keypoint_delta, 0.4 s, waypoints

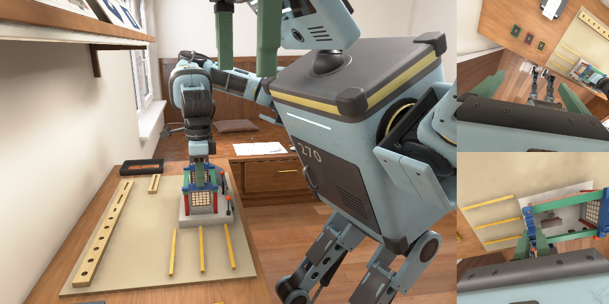R -82 339 725, 0 100 0, -12 0 99, 13. L 18 18 376, 0 100 0, -37 0 93, 110. Base. Camera 478, -1 34 94, 100 2 0

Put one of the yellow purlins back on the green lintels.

R500500500502500484498500516 L500500500 B500500500
